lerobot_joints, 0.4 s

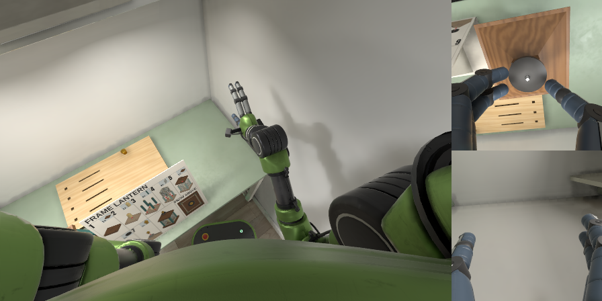R joints -15 -14 140 0 -80 0, 529 -100 445, 96 25 -7, 7 2 100, 126, tips 0 -75 146, 12 74 147, -12 74 147. L joints 78 -3 123 -16 -83 -159, 133 614 269, 0 -2 -100, -22 98 -1, 45, tips 0 31 145, 12 -30 146, -12 -30 146. Torso joints 793. Base. Head -8 64. Camera 93 -7 977, 43 -6 -90, -14 -99 0
{"right_j1.pos": -15.1, "right_j2.pos": -13.8, "right_j3.pos": 139.9, "right_j4.pos": -0.2, "right_j5.pos": -80.4, "right_j6.pos": 0.3, "right_grip.pos": 100, "right_thumb_x.pos": 0.0, "right_thumb_y.pos": -74.9, "right_thumb_z.pos": 145.6, "right_index_x.pos": 11.5, "right_index_y.pos": 73.7, "right_index_z.pos": 146.7, "right_middle_x.pos": -11.5, "right_middle_y.pos": 73.7, "right_middle_z.pos": 146.7, "left_j1.pos": 78.2, "left_j2.pos": -3.1, "left_j3.pos": 122.6, "left_j4.pos": -15.6, "left_j5.pos": -83.3, "left_j6.pos": -158.9, "left_grip.pos": 35, "left_thumb_x.pos": 0.0, "left_thumb_y.pos": 31.4, "left_thumb_z.pos": 145.2, "left_index_x.pos": 11.5, "left_index_y.pos": -30.3, "left_index_z.pos": 146.4, "left_middle_x.pos": -11.5, "left_middle_y.pos": -30.1, "left_middle_z.pos": 146.3, "t1.pos": 792.5, "forward.pos": 0.0, "left.pos": 0.0, "turn_left.pos": 0.0, "pan.pos": -7.9, "tilt.pos": 64.0}

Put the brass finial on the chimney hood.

{"right_j1.pos": -15.1, "right_j2.pos": -13.8, "right_j3.pos": 139.9, "right_j4.pos": -0.2, "right_j5.pos": -80.4, "right_j6.pos": 0.3, "right_grip.pos": 100, "right_thumb_x.pos": 0.0, "right_thumb_y.pos": -74.8, "right_thumb_z.pos": 145.6, "right_index_x.pos": 11.5, "right_index_y.pos": 73.6, "right_index_z.pos": 146.8, "right_middle_x.pos": -11.5, "right_middle_y.pos": 73.6, "right_middle_z.pos": 146.8, "left_j1.pos": 64.9, "left_j2.pos": -3.1, "left_j3.pos": 122.4, "left_j4.pos": -17.1, "left_j5.pos": -83.1, "left_j6.pos": -157.0, "left_grip.pos": 37, "left_thumb_x.pos": 0.0, "left_thumb_y.pos": 32.8, "left_thumb_z.pos": 145.3, "left_index_x.pos": 11.5, "left_index_y.pos": -31.6, "left_index_z.pos": 146.5, "left_middle_x.pos": -11.5, "left_middle_y.pos": -31.3, "left_middle_z.pos": 146.3, "t1.pos": 792.5, "forward.pos": 0.0, "left.pos": -0.1, "turn_left.pos": 0.0, "pan.pos": -7.9, "tilt.pos": 63.9}
